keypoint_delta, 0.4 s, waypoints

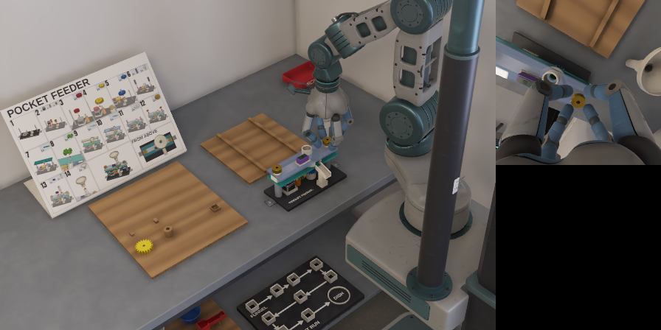R 129 1044 1400, 0 100 0, 94 0 35, 33, tips 0 -26 157, 27 0 157, 0 26 157, -26 0 158. Base. Camera 1148, -5 62 78, 100 8 0

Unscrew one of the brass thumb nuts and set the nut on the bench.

R500500500522500526476500475t500509500i492500500m500492500r508500500
